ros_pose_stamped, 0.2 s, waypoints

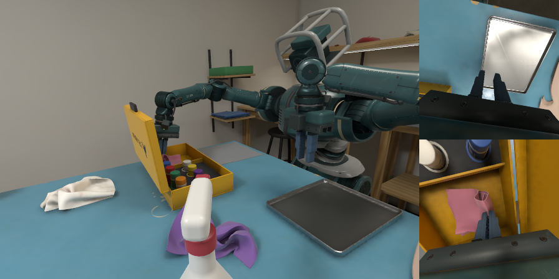R 654 -120 54, 20 1 -98, 98 6 20, 3. L 361 287 122, 0 0 -100, -1 100 0, 20. Base. Camera 792 668 338, -38 -88 -29, -91 41 -6
right_pose: {position: {x: 0.6537, y: -0.1203, z: 0.0536}, orientation: {x: 0.683, y: 0.723, z: 0.074, w: 0.069}}
right_gripper: {position: 0.0032}
left_pose: {position: {x: 0.3613, y: 0.2869, z: 0.1225}, orientation: {x: -0.003, y: 1.000, z: 0.001, w: 0.000}}
left_gripper: {position: 0.0202}
base: {forward: 0.0000, left: 0.0000, turn_left: 0.000}

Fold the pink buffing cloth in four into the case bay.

right_pose: {position: {x: 0.6572, y: -0.1205, z: 0.0426}, orientation: {x: 0.683, y: 0.723, z: 0.076, w: 0.071}}
right_gripper: {position: 0.0000}
left_pose: {position: {x: 0.3614, y: 0.2869, z: 0.1223}, orientation: {x: -0.003, y: 1.000, z: 0.001, w: 0.000}}
